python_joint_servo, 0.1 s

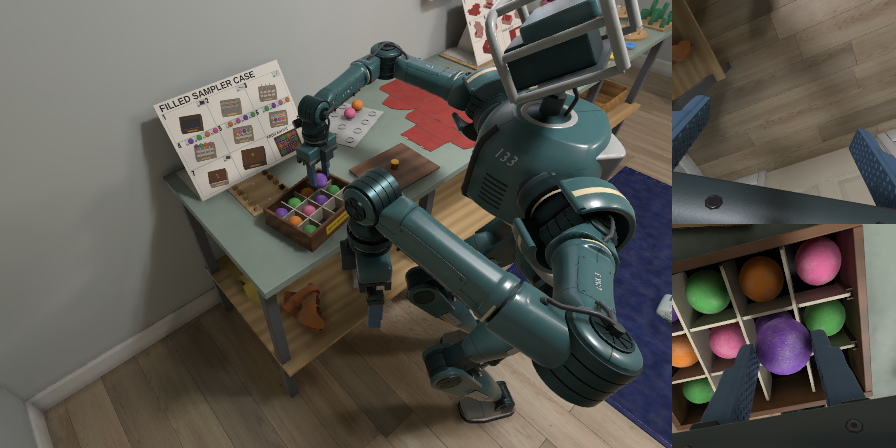R joints 96 48 -97 98 -86 88 93, 479 -234 110, 0 -1 -100, -69 -72 1, 42. L joints 123 58 -101 106 -68 102 -131, 408 274 268, 0 0 -100, 0 100 0, 110. Torso joints 265. Base. Camera 473 682 842, -2 -70 -71, -100 7 -4
right.servo_j([1.679, 0.843, -1.691, 1.713, -1.509, 1.529, 1.627])
right.gripper.move(0.042)
left.servo_j([2.150, 1.015, -1.756, 1.854, -1.186, 1.781, -2.288])
left.gripper.move(0.110)
torso.move(0.265)
base.move(0.000, 0.000, 0.000)

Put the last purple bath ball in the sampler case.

right.servo_j([1.688, 0.724, -1.708, 1.714, -1.490, 1.500, 1.745])
right.gripper.move(0.037)
